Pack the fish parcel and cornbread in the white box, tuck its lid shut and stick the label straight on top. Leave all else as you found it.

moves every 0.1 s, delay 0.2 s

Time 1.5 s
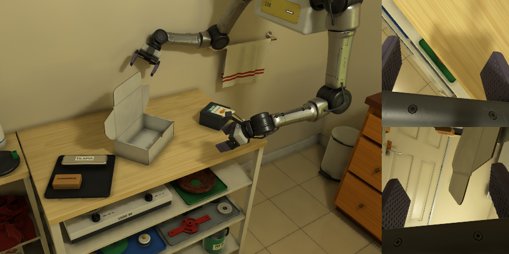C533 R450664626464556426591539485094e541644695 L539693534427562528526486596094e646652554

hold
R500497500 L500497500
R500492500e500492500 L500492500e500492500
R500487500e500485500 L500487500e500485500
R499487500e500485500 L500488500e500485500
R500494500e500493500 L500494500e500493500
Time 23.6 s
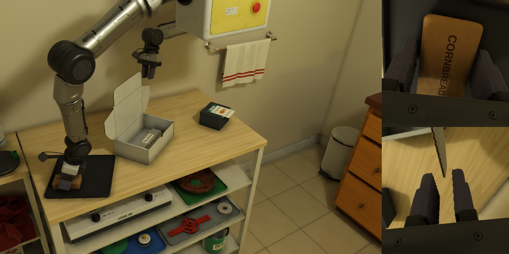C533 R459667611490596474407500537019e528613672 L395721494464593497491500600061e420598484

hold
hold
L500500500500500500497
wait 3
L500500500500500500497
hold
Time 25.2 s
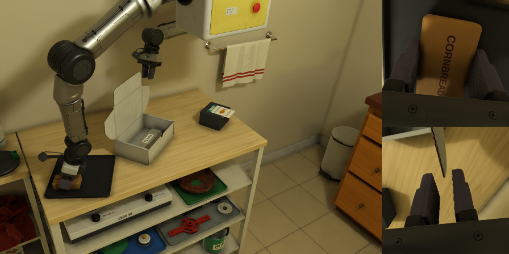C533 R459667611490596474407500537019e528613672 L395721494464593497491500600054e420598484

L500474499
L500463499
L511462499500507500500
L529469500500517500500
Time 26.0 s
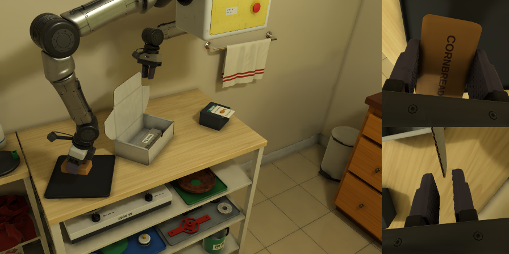C533 R459667611490596474407500537019e528613672 L409700494465593506517500599054e413578481

L553486508500528500500
L552487515500528499500
L548490525500529499500
L543494534501529500500
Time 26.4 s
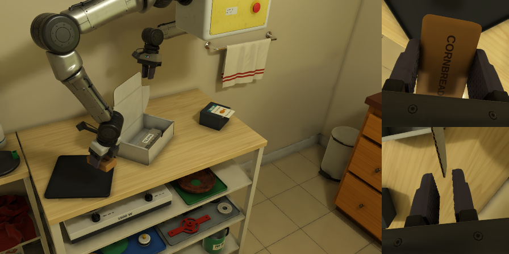C533 R459667611490596474407500537019e528613672 L429694495469593518552501585054e414575479

L535498543501529500500
L528501549500529500500
L521503552500529500500
L518504554500529499500
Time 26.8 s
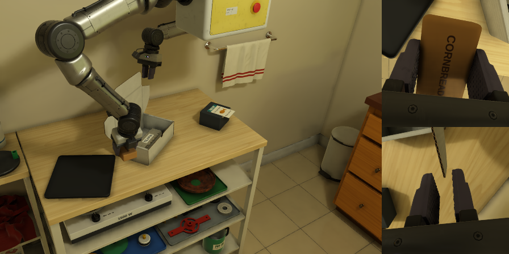C533 R459667611490596474407500537019e528613672 L449691512482593531586500550054e417579478

L515505554500529499500
L514505554500529500500
L513505553501529500500
L513506553501529500500
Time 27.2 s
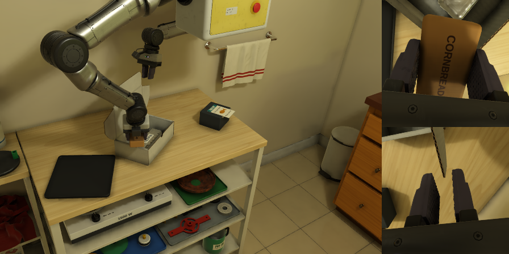C533 R459667611490596474407500537019e528613672 L457694535497594535600500510054e418589481

L511505547500525500500
L509504537500520500500
L505502522500513500500
L502501509
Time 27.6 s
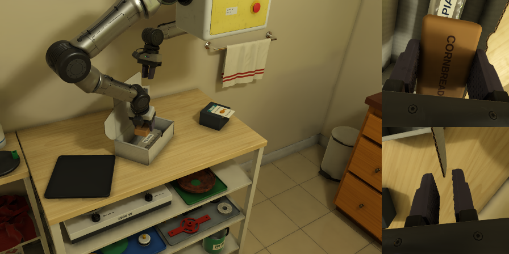C533 R459667611490596474407500537019e528613672 L462696557510593534596500471054e415601492

L500500501500501500500
hold
hold
L501510504
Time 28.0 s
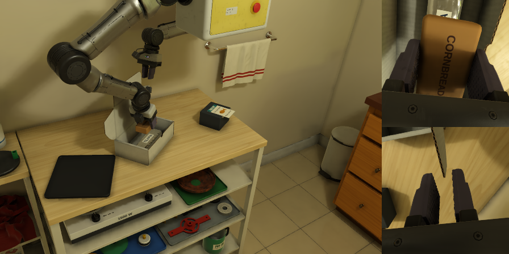C533 R459667611490596474407500537019e528613672 L463696561513593533593500463054e414604497

L501521508
L502529511
L501531510500500500519
L501526506
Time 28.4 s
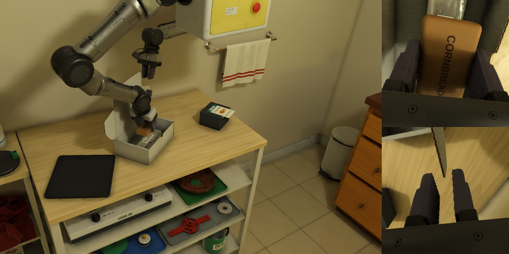C533 R459667611490596474407500537019e528613672 L463703563513593533593500463054e415607499

L501518502
L500509499
L500503500
hold
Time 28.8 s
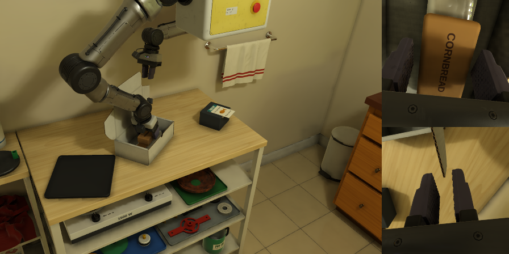C533 R459667611490596474407500537019e528613672 L464713565513593533593500463073e419615503

hold
hold
L500493500
L500483499
L499470497
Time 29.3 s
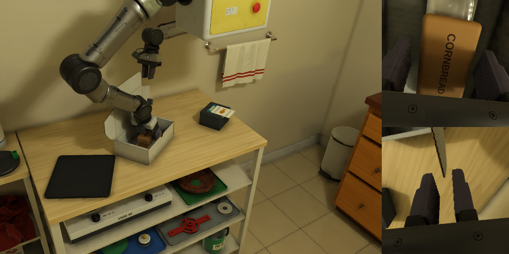C533 R459667611490596474407500537019e528613672 L464713565513593533593500463073e419615503

L498460494500499501460
L495458482503493506460
L492460469507486510460
L491462460510485511460
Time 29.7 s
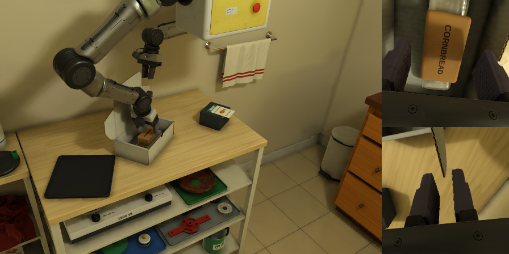C533 R459667611490596474407500537019e528613672 L463701564512593533593501464073e415608500

L489463460513487511460
L489464460514491508467
L489465459514495505500
L485466460512500501500
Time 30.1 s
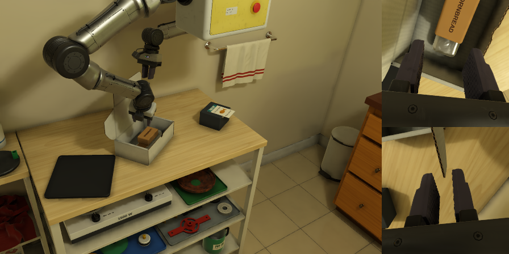C533 R459667611490596474407500537019e528613672 L460686551493590544597516481047e416593485

L481469462510504498500
L469478469507508494500
L459489479505511491500
L453500491501513489500
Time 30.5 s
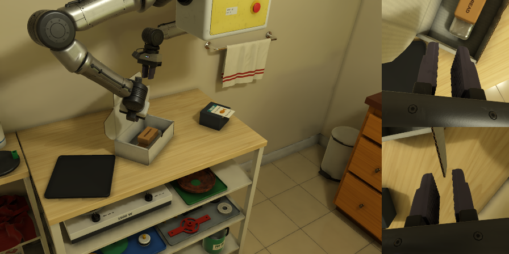C533 R459667611490596474407500537019e528613672 L453669532488578561597524489018e409571483

L454508499497514488500
L460510502495512490500
L470508501495509492500
L484505500496505495500
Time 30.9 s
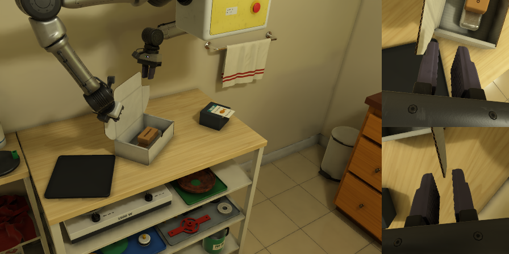C533 R459667611490596474407500537019e528613672 L434668527512577563595509472018e402556491

hold
hold
hold
hold
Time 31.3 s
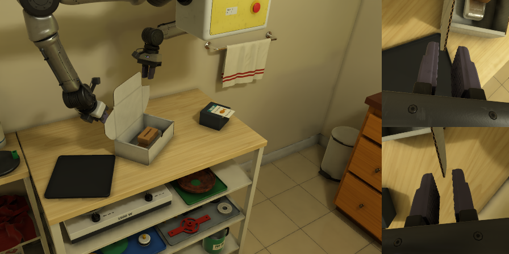C533 R459667611490596474407500537019e528613672 L426670527523579557593500463018e401554492

hold
R500500499 L501500499 B500501498
R501500499500499500500 L502500498500499500500 B500501497
R501500499 L503500497 B500502496
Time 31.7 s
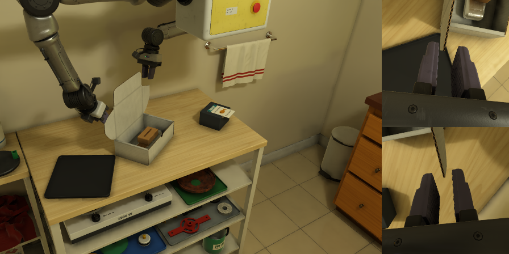C533 R459667611490596474407500537019e528613672 L426670527523579557593500463018e401554492

R501500499500499500500 L505500498500499500500 B500502495
R500500498500499500500 L505499497500499500500 B501503493
R501500498500498500500 L505500497500498500500 B501504492
R500500498500498500500 L506500496500498500500 B500504491
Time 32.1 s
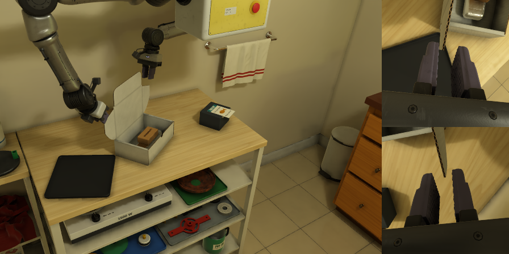C533 R459667611490596474407500537019e528613672 L426670527523579557593500463018e399554493

R501500496500498500500 L508500494500498500500 B500505490
R501500497500498500500 L508500495500498500500 B500505489
R501499497500497500500 L508500494500498500500 B500506488
R502500497500497500500 L510500494500497500500 B500506487
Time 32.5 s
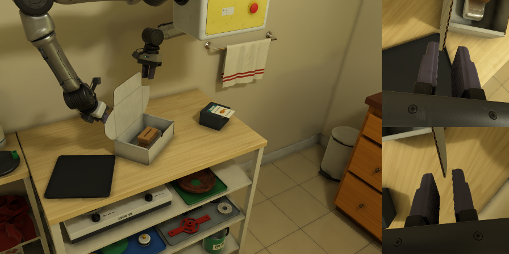C533 R459667611490596474407500537019e529613671 L426670527523579557593500463018e396555496

R501500498500497500500 L510500494500497500500 B500507485
R502500497500497500500 L511500493500497500500 B500507484
R502500496500497500500 L511500493500497500500 B500508484
R502500496500497500500 L512500492500497500500 B500508483
